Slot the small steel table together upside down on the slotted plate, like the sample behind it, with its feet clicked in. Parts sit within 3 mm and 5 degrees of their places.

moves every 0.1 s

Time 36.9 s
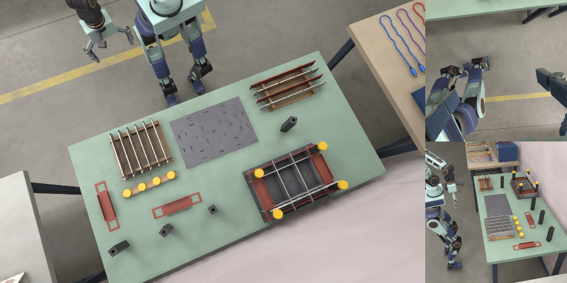C577 R403735396499600500414499448138e419632476

hold
B505498494
B516492479
B529486462
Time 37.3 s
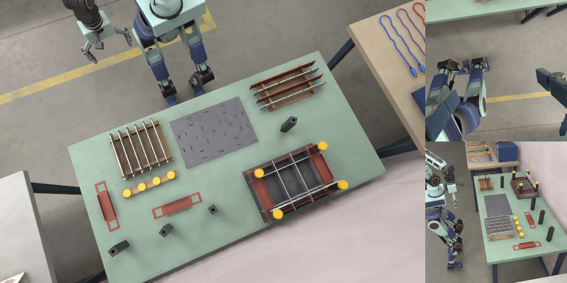C577 R400735393499600500412499452138e419632474

B537481452
B536482454
B527487465
B512494484
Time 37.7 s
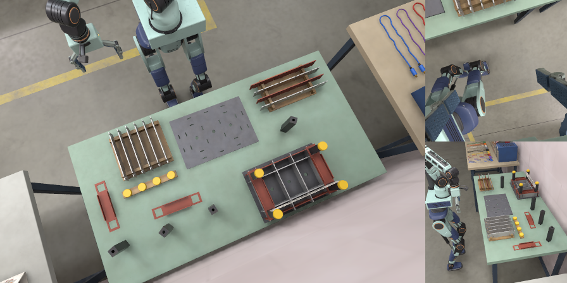C577 R392735383499600501407500463138e420632461

hold
hold
hold
hold
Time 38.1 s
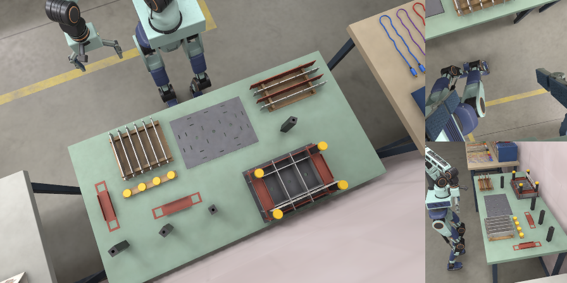C577 R392735384499600500407499463138e420632460

hold
hold
Re505498497
Re517493491
Re525490485
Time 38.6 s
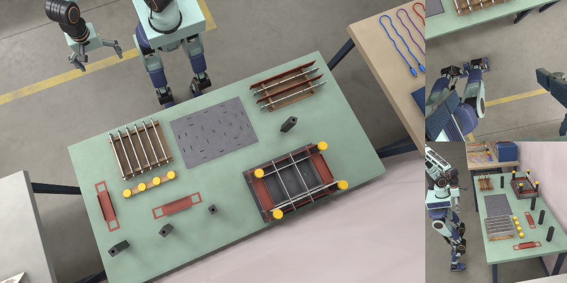C577 R392735384499600500407499463138e424630458

Re527491483
Re527492483
Re524494484
Re522496485
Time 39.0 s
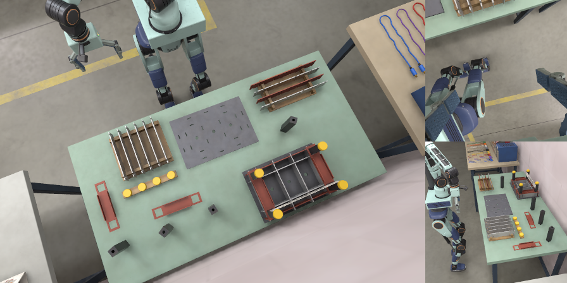C577 R392735384499600500407499463138e435627451

Re518497486
Re514498489
Re511499492
hold
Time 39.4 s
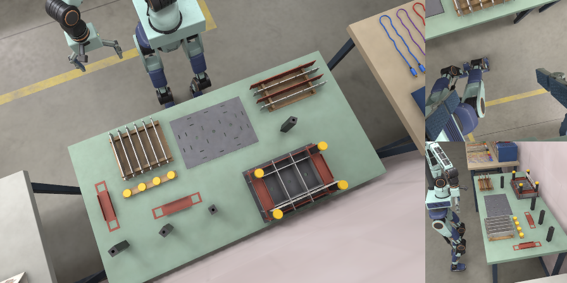C577 R392735384499600500407500463138e441626446

Re505499496
R499499500500500500460
R504499497500499500460e504500498
R512498491500498500460e504500499
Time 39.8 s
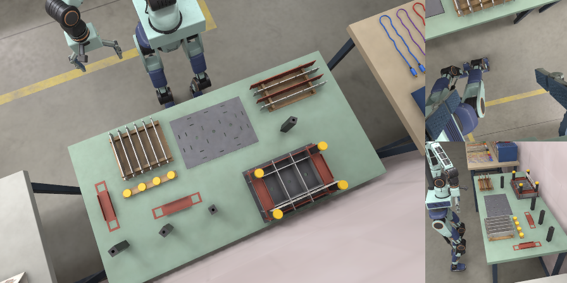C577 R393735383499600500408500462132e443626444

R524498483500495500460
R538499474500492500460
R548502470500490500460
R554503470500488500460
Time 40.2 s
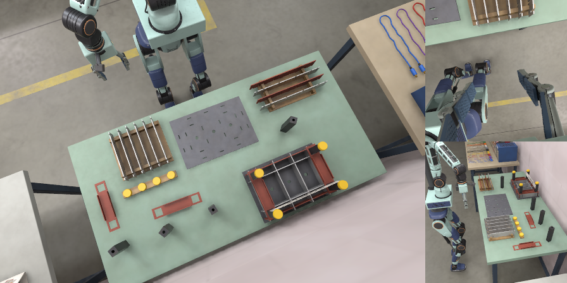C577 R408735373499600500412499452077e445626443

R557504474500487500460
R559504477499487499460
R561505481499486499470
R561505486500486499500
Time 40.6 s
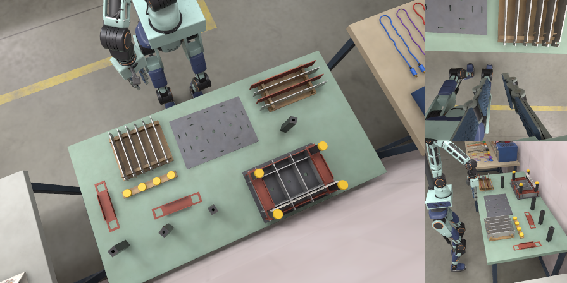C577 R434737362498600500424499435020e448626439

R563506490500486499500
R562507494499486499500
R563507499499486498500
R563507504500486498500
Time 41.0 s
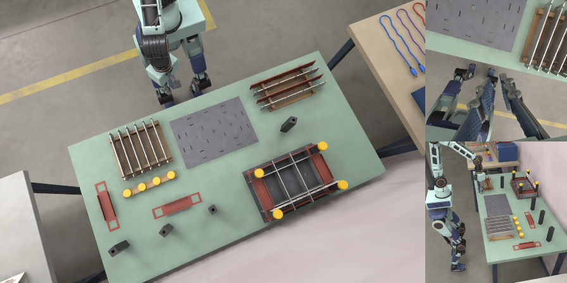C577 R462740359499600500439499420018e454626435

R563508507500486499500
R563509510500485499500
R561509513500486499500
R561509515500486499500
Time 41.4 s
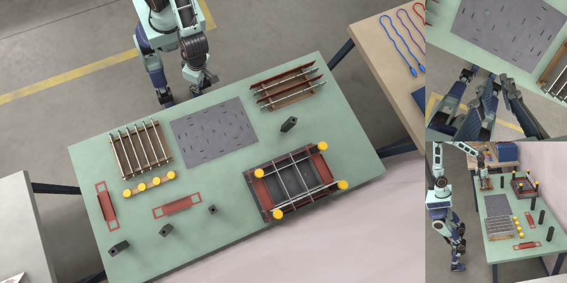C577 R489744362499600500458499409018e461628432

R561509517500486499500
R560509518500486499500
R558510519500486499500e527507496
R559511520500486499500
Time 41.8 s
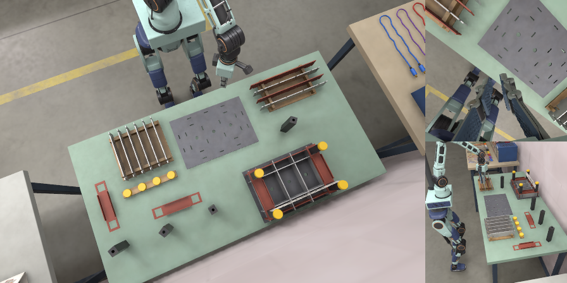C577 R516748370499600500479499402018e472630429

R560512521500486499500
R558512521500487499500
R558512521500487498500
R559513521500486498500
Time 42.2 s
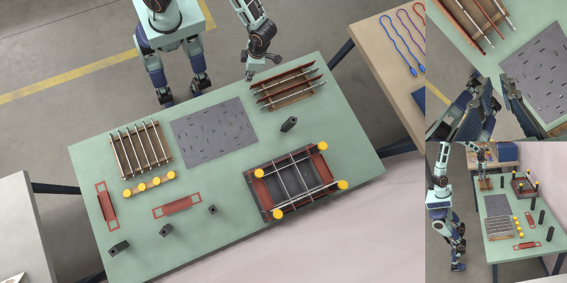C577 R543753379499600500499500400018e486636426

R558515520501486499500
R558517519501486499500
R558519517500487499500
R558521516500487499500e540530499
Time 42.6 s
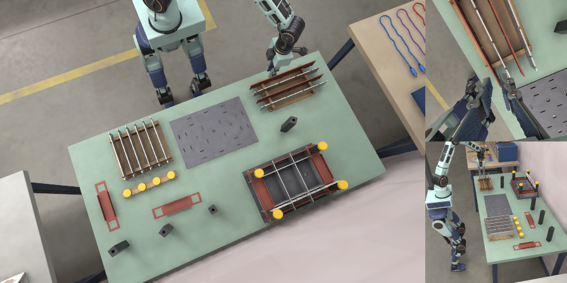C577 R569761387499600501520501402018e502646423

R554524513500488499500
R548528509499489498500
R536528505499492498500
R520524502500495499500
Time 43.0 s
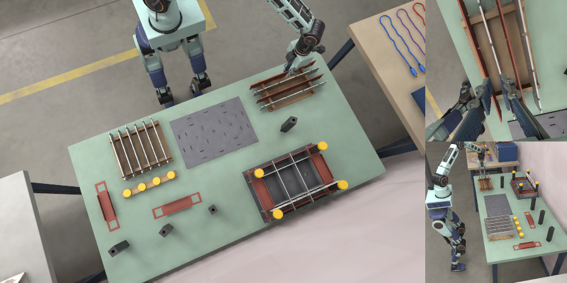C577 R589773392499600500536501407018e518661422

R509516500
hold
hold
hold
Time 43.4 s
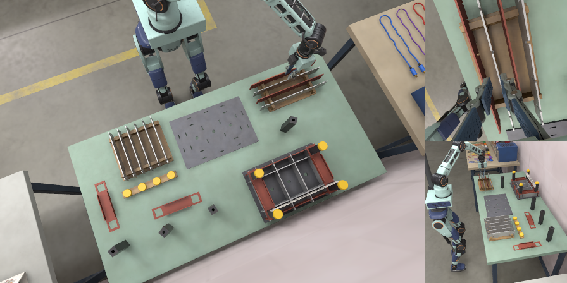C577 R592777392500600500538501407018e520665421

R500501499
R502507499
R504515499
R504525498
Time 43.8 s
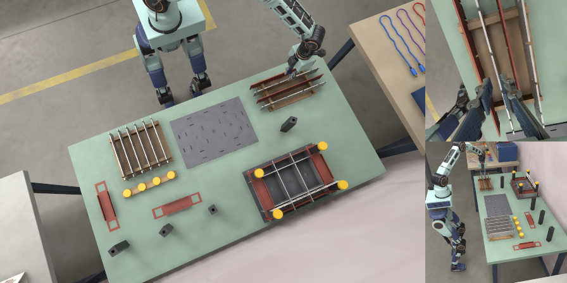C577 R593780392500600500538500407018e521667421

R504531499500500499500
R503527499
R501519500
R499510500
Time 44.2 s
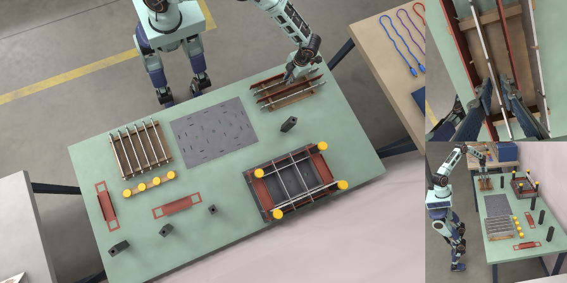C577 R594791391500600501538500407018e525673419

hold
hold
R500500500499500500482
hold
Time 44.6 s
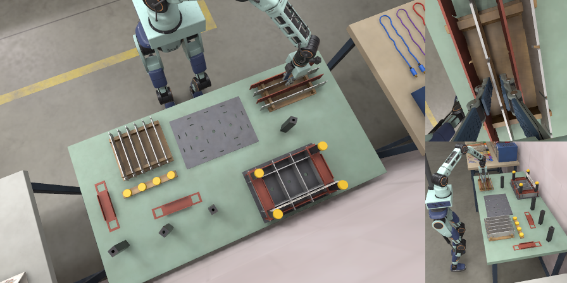C577 R593792391501600500538500407017e525673419

R501500500500500500500
hold
hold
R500499500
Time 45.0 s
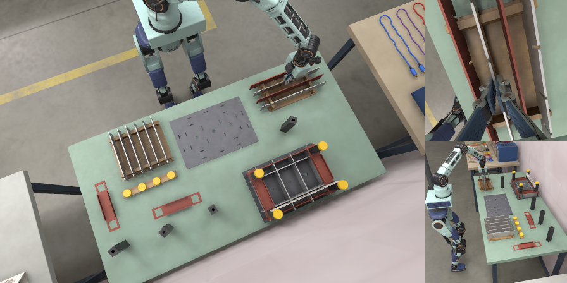C577 R594792392500600500538500407004e525673419

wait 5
R501498500
hold
hold
R500498500
R500497500
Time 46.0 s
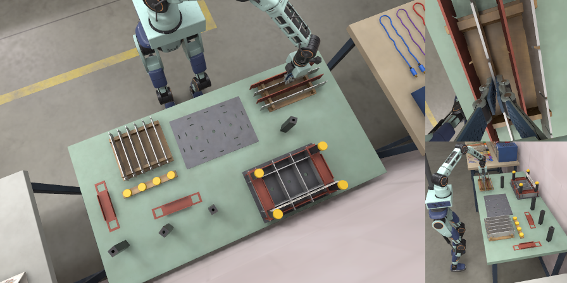C577 R594792392500600500538500407004e525673419

R500489500
R499479500
R497468499
R491462496
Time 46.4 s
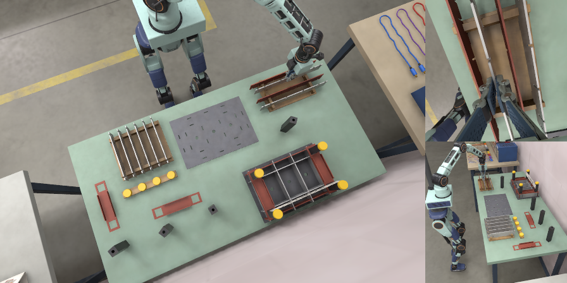C577 R593782391501600500538499407004e522669420

R478467490
R464476484
R453486479
R447494476e473476493
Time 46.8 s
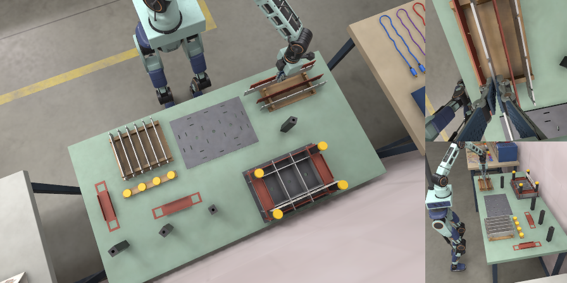C577 R576774384501600500538499407004e511656418

R444501474e475481493
R445504474500501501500
R444506474
R445507475
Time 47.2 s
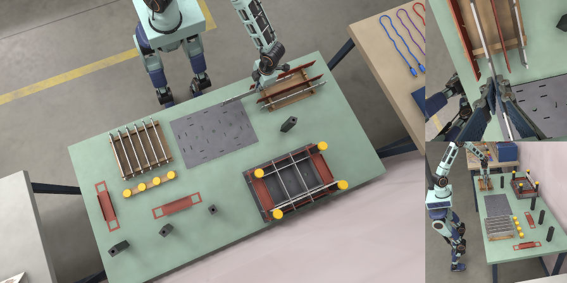C577 R551776373502600500537500407004e500648414

R445509475
R445511475
R446511475500501501500
R445511475
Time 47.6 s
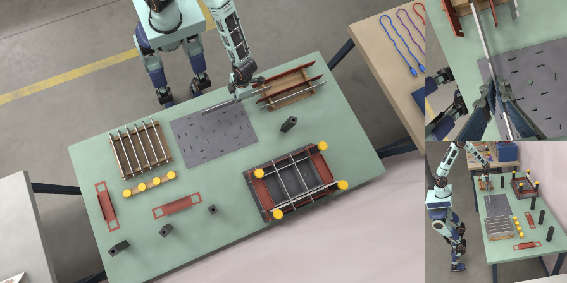C577 R527782362501600500537500407004e490645407

R446511475
R447511475
R449511477
R454509479e484504484
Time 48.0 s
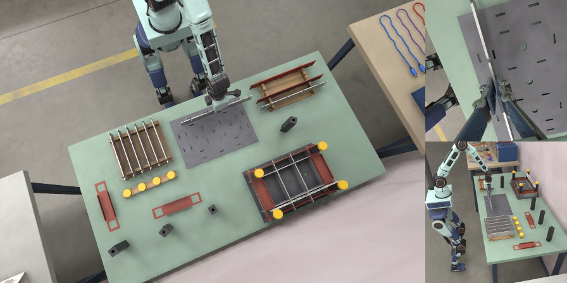C577 R504787352501600501537500407004e480646398

R465507485
R478503490
R489500495499501501500
hold
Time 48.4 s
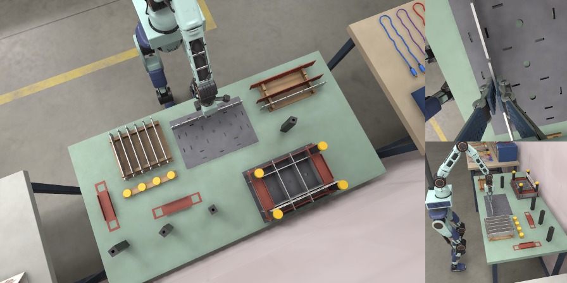C577 R495789348500600500536500407004e476647394

hold
hold
R503499499
R505500498499500499500
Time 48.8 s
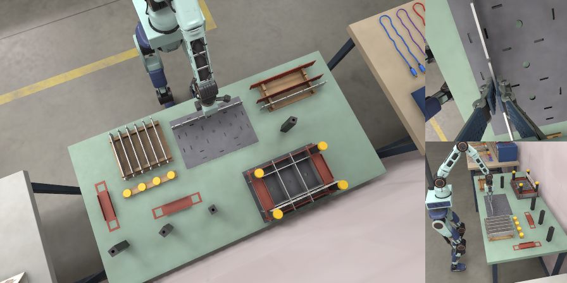C577 R496790348500600500536500407004e476647395

R504501499
R501501500
R500501500
R500501500
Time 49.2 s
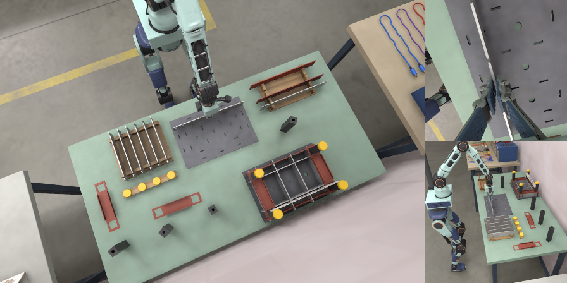C577 R496791347501600499536499407004e476648394

R500503500
R500505500
R500505500
R500504500
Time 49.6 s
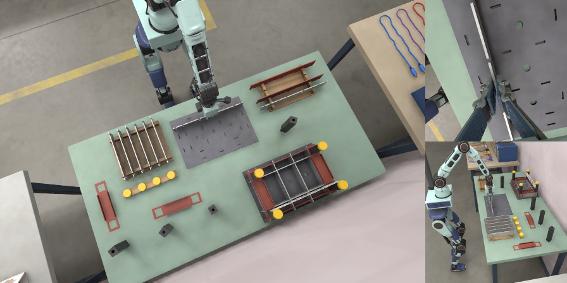C577 R496794347501600499536499407004e477649392

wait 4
R500499500
R500500500
hold
hold
R500498500
hold
hold
hold
R500500500500500500512
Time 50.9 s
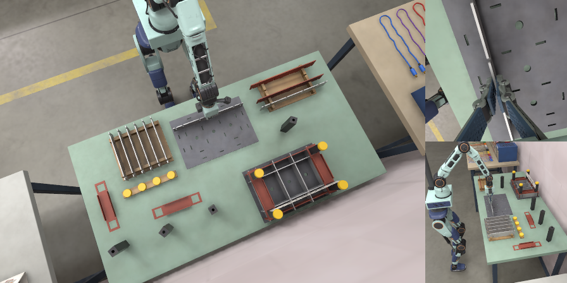C577 R496794347501600499536499407004e477649392

hold
hold
hold
R500497501
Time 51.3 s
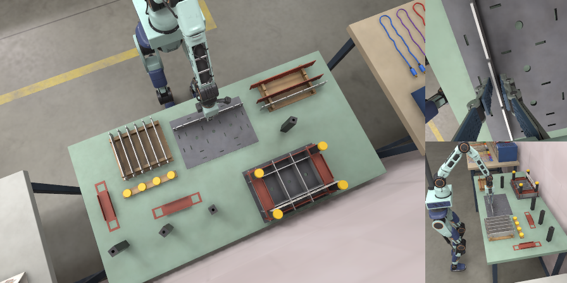C577 R497794347501600499536499407018e477650392

R500490501
R500480501
R502469501
R511466503
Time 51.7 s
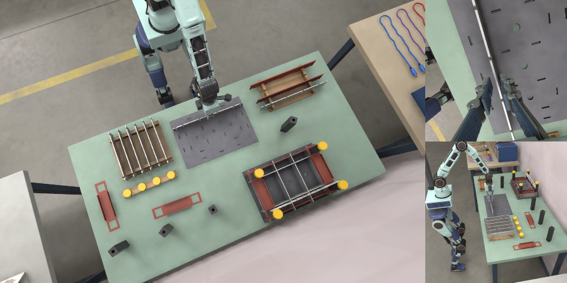C577 R497785348501600499536499407018e475645397

R526471507
R540479510
R551486513
R557492515
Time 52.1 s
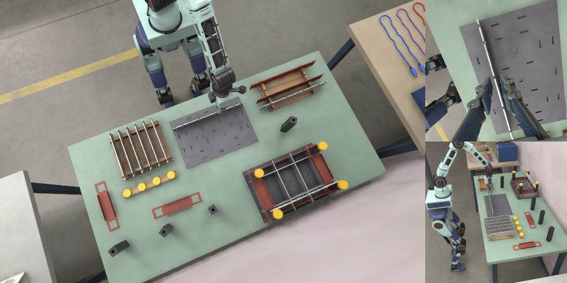C577 R513775351501600499536499407018e480642404

R560497516501499500500
R559500516
R559501516e531514506
R558502515
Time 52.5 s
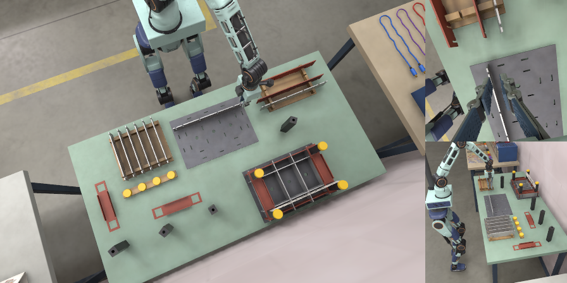C577 R539774358500600500537500407018e492647406

R559503515
R558503515
R559503516
R559504516500499500500
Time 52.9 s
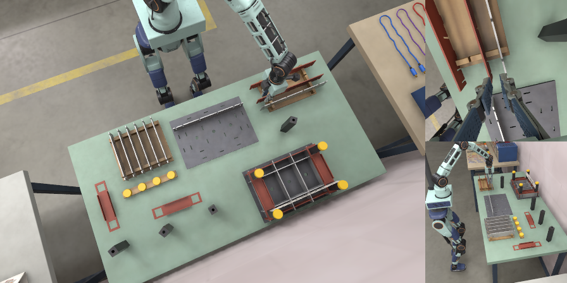C577 R566776364500600500537500407018e506657408

R559504515
R558503515
R554501514
R547501512
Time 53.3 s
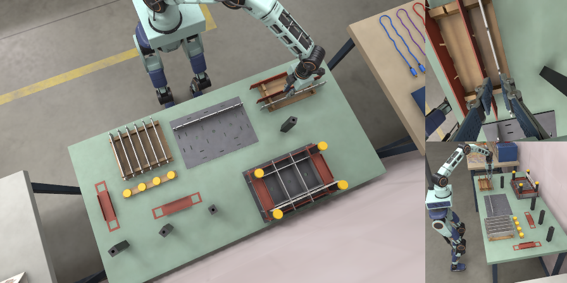C577 R591777371499600500538500407018e520672410

R534500508
R521499504
R509499502
hold
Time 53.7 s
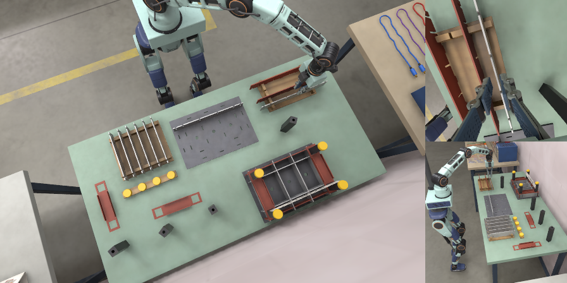C577 R601777373499600500538500407018e525682411

hold
hold
hold
R500500499
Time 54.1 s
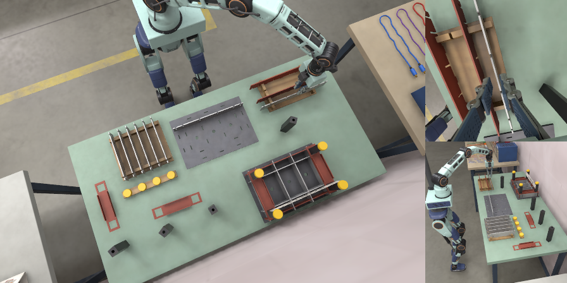C577 R601777373500600500538500407018e525681411

R501500499
hold
hold
hold
R499507500
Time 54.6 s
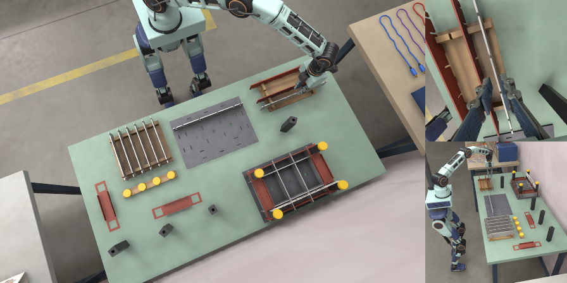C577 R601777373500600500538500407018e525681410

R499516500501500500500
R500525500
R500530500
R500527500
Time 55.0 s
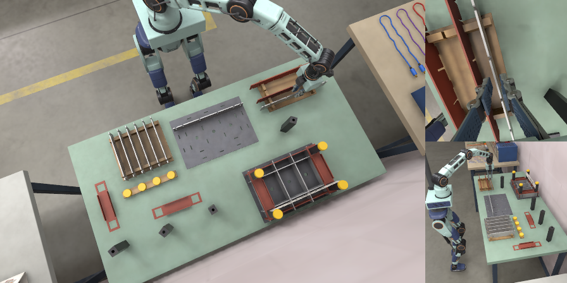C577 R601787373500600501538501407018e527686409

R500518500
R500509500
hold
hold
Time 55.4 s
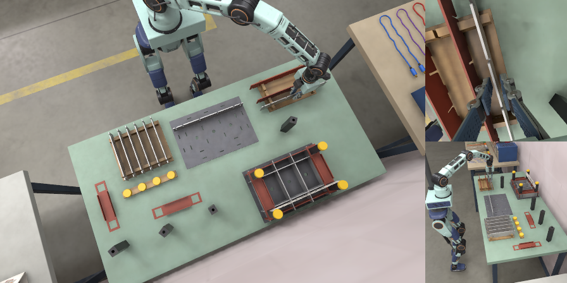C577 R601792373500600501538500407018e528689409

R500500500500500500482
hold
hold
hold
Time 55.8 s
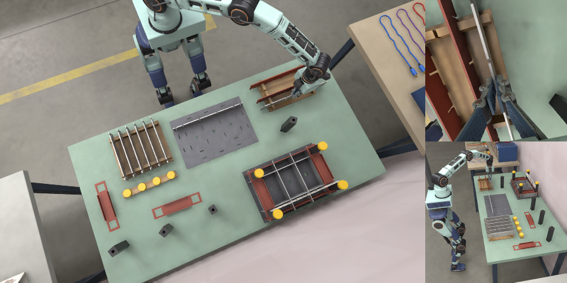C577 R601792373500600501538501407004e528689409

hold
hold
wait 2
R500490500
R499480500
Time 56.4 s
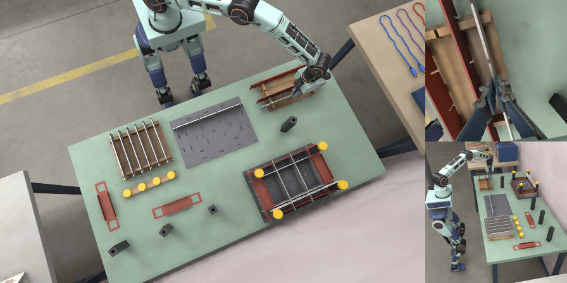C577 R601790373500600501538501407004e527688409

R497467498
R492460495e491475504
R480464486
R467475479
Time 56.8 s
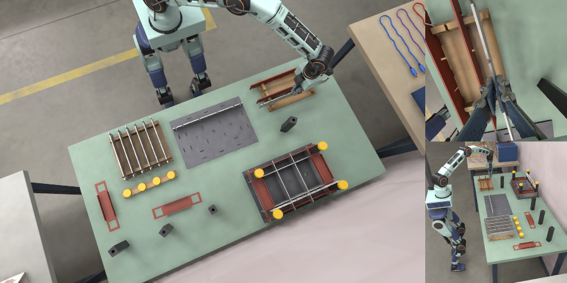C577 R595776369500600500538500407004e523677409

R456487471500500500500
R450494467
R448500466
R448504466
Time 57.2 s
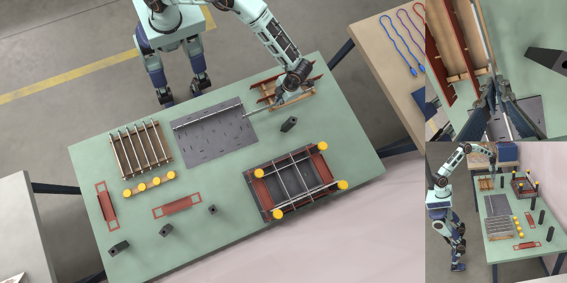C577 R573775355501600501538500407004e511665403

R449507467500501501500
R448508466
R449508466
R450510467
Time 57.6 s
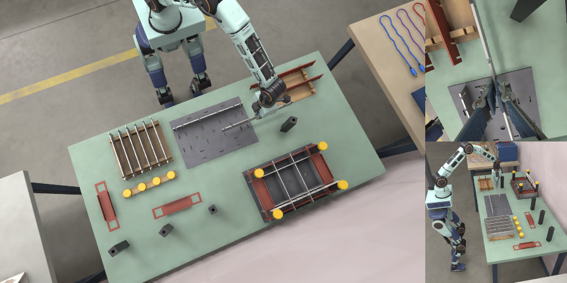C577 R550779341501600501537500407004e500661395

R449511467e482499484
R449511467499501500500
R449511467
R450511467
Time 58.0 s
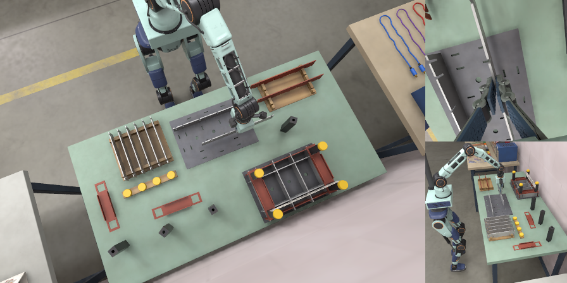C577 R527785326501600500537500407004e491661387

R452511468
R457510472
R469507480
R481505488
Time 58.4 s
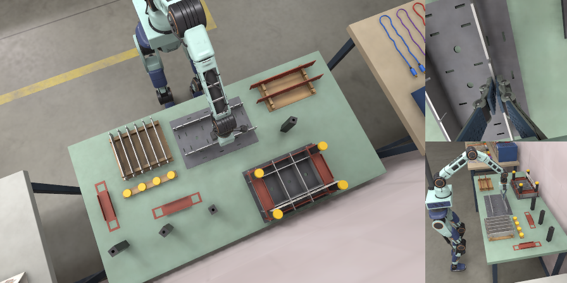C577 R510790316501600501537500407004e482665379

R492502495
hold
R500498500
hold
hold
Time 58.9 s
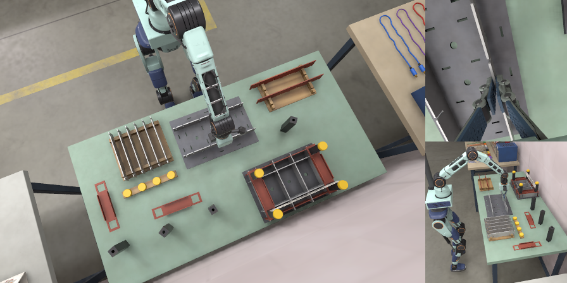C577 R509791315501600500537500407004e481666378

R499499500500501500500
R498501500499501500500
R499502500
R500502501
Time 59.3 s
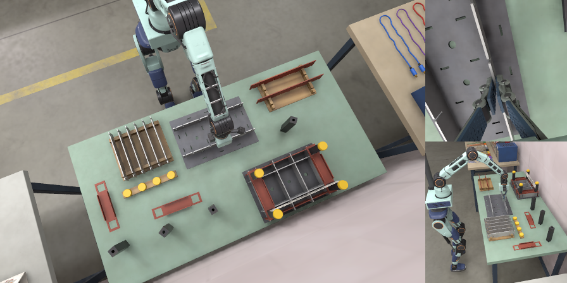C577 R509792315501600499536499407004e481666378

R500502501
R500503500
R500503500
R500502500
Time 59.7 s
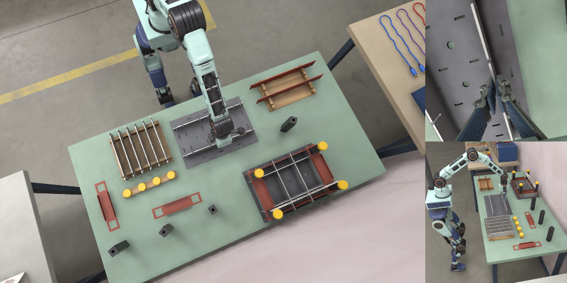C577 R509794315500600499536499407004e482667378

R500501500
hold
hold
R500501500500500500512
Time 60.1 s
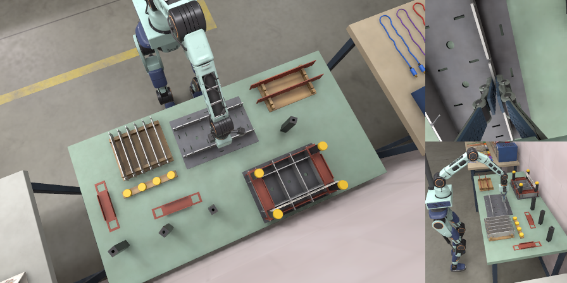C577 R509794315500600499536499407004e482667378

hold
hold
hold
R500495500
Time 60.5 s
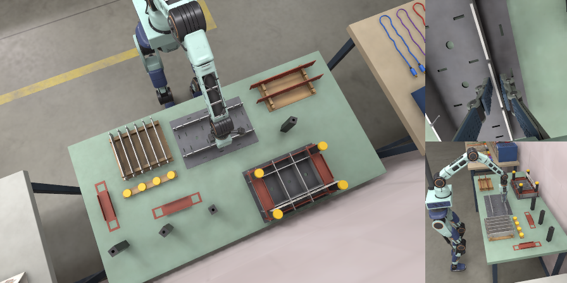C577 R509794315501600499536499407018e482667377

R500487500
R499478501500501500500
R496470501500502500500
R488467502500507500500
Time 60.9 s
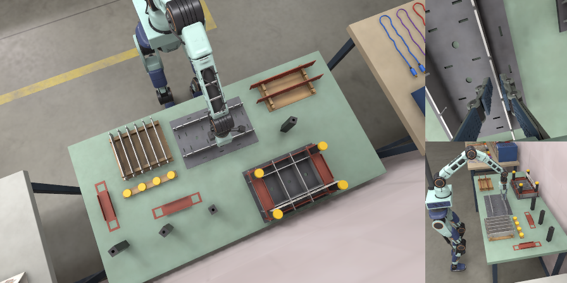C577 R508785315501600499535499406018e480662381

R474471505501515500500
R460478508501523500500
R450484510501530500500
R445489510501533500500e486481514
